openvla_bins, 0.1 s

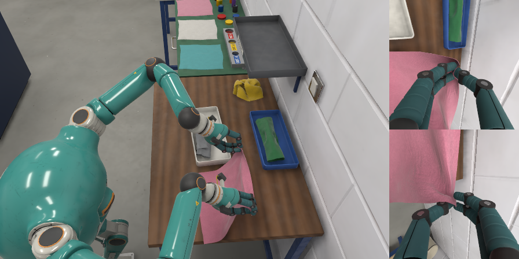R 170 248 947, 75 41 52, 66 -54 -52, 0, tips 0 -6 143, 12 7 145, -12 6 145. L 157 61 1117, 75 41 51, 66 -53 -53, 0, tips 0 6 146, 12 -3 147, -12 -5 147. Base. Camera 1045, -1 -68 -74

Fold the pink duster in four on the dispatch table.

134 130 131 128 127 129 0 128 128 128 128 128 128 128 128 128 134 131 131 128 128 129 0 128 128 128 128 128 128 128 128 128 128 128 128
